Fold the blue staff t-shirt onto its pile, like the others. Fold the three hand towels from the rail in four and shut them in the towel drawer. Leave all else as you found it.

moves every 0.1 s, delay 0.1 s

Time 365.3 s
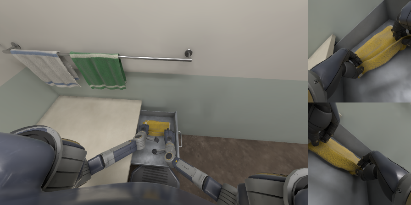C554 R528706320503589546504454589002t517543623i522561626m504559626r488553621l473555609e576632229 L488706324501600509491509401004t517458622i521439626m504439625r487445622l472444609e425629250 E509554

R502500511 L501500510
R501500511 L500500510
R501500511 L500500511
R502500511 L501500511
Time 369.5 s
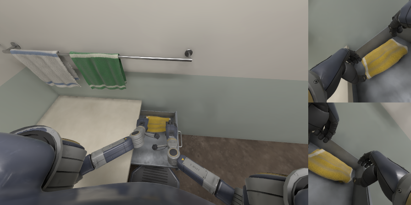C554 R528682321503587549504451587050t515514624i521579625m504579625r488580621l473581609e585628226 L488682325502598517492517402050t515486625i521421625m504421625r487421622l472419610e417625250 E509554

hold
hold
R499499499
R498499499
hold
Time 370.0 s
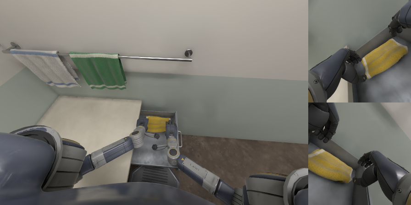C554 R527682321503587549504451587050t515514624i521579625m504579625r487580621l473581609e585629226 L488682325502598517491517402050t515486625i521421625m504421625r487421622l472419610e417625250 E509554

hold
hold
R500508503498500500500
R499516506496500500500
R499519507494501500500 L500500499
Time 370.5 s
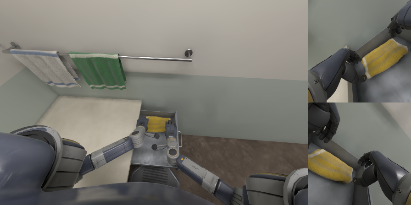C554 R527685322503588547504452588050t515514624i521579625m504579625r487580621l473581609e582630227 L488682325502598517491517402050t515486625i521421625m504421625r487421622l472419610e417625250 E509554

R499519507494500501500
R500518507494500501500
R500518506495500500500
R500516504497500500500
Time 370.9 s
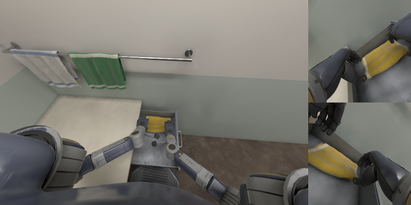C554 R527693325503592539505461592050t515514624i521579625m504579625r487580621l473581609e576632228 L488682325502598517491517402050t515486625i521421625m504421625r487421622l472419610e417625250 E509554

R500513503t500501500r500499500
R500512503
R501512502t500502500i500499500
R500512502t500501500
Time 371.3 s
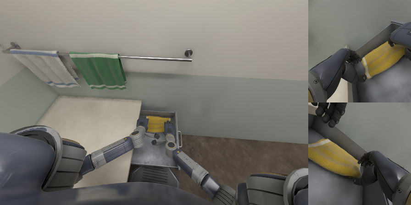C554 R527700327503593537505463593049t515515624i521579625m504579625r488579621l473581609e572633228 L488682325502598517491517402050t515486625i521421625m504421625r487421622l472419610e417625250 E509554

R500511502
R500507501l500499500
hold
hold
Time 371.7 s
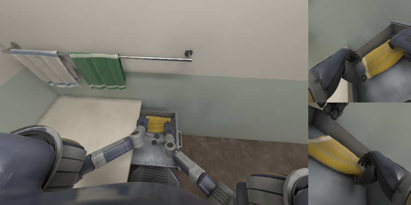C554 R527704328503593537505462593048t515516624i521578625m504579625r488579621l473581609e569633229 L488682325502598517491517402050t515486625i521421625m504421625r487421622l472419610e417625250 E509554

Rt500502500i500497500m500497500r500497500l500497500
Rt501506500m500498500
Rt500502500i500498500m500497500
Rt500507499i500496499
Rt500501500i500497500m500497500r500497500l500498500
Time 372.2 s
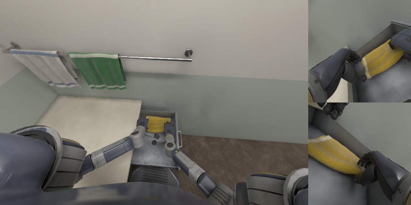C554 R527704328503593537505462593041t515519624i521575625m504576625r488576621l473578609e569633229 L488682325502598517491517402050t515486625i521421625m504421625r487421622l472419610e417625250 E509554

Rt500504500m500499500r500494500l500494500
Rt500501501i500499501m500497500r500497500l500498500
Rt500504500i500498500m500498500r500495500l500495500
Rt501514497i500492498m500495499r500496500l500495500
